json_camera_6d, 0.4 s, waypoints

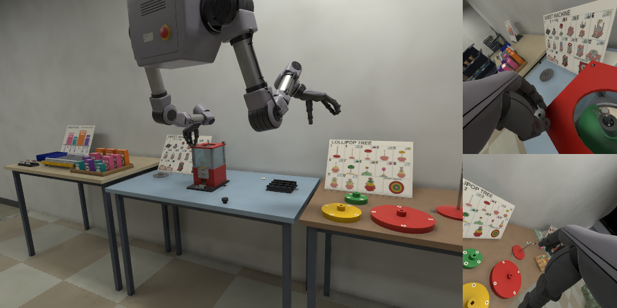R 391 -158 1174, 37 93 -2, 93 -37 10, 96, tips 15 -12 123, 26 105 124, 5 106 125, -16 106 122, -40 102 103. L -233 -62 1665, 3 98 19, 76 10 -65, 14, tips 16 -32 124, 22 -61 124, 5 -63 124, -11 -40 61, -27 -38 55. Base. Camera 524, -4 -98 -20
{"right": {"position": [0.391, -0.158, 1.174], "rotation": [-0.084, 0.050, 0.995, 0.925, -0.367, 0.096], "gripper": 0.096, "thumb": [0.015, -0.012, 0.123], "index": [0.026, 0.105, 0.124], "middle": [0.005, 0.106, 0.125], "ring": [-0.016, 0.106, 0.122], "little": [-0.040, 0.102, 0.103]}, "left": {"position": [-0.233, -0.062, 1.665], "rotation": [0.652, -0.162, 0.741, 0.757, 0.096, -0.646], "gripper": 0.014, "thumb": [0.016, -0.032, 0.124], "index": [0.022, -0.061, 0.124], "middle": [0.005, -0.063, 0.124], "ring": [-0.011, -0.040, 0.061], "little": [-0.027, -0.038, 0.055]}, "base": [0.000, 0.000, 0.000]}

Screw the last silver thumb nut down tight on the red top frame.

{"right": {"position": [0.390, -0.158, 1.174], "rotation": [-0.084, 0.050, 0.995, 0.925, -0.368, 0.096], "gripper": 0.096, "thumb": [0.015, -0.012, 0.123], "index": [0.026, 0.105, 0.124], "middle": [0.005, 0.106, 0.125], "ring": [-0.016, 0.106, 0.122], "little": [-0.040, 0.102, 0.103]}, "left": {"position": [-0.233, -0.062, 1.665], "rotation": [0.997, -0.014, -0.078, -0.073, 0.195, -0.978], "gripper": 0.001, "thumb": [0.016, -0.053, 0.116], "index": [0.021, -0.052, 0.121], "middle": [0.005, -0.052, 0.120], "ring": [-0.011, -0.041, 0.057], "little": [-0.027, -0.038, 0.053]}, "base": [0.000, 0.000, 0.000]}
